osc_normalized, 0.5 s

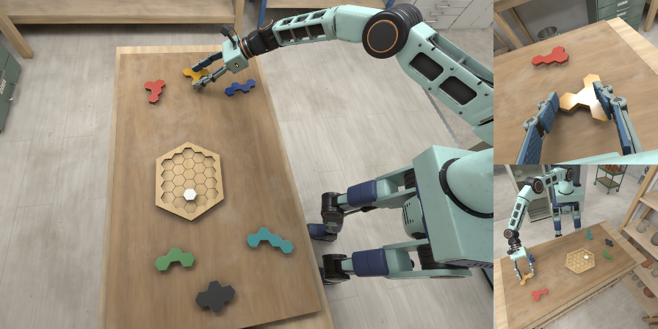R 748 -382 49, 79 18 -59, 22 -98 -1, 65. Base. Camera 584 287 719, -5 -47 -88, -99 -11 12

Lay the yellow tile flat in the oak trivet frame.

[0.000, 0.000, 0.118, 0.000, 0.000, 0.000, 0.20, 0.000, 0.000, 0.000]
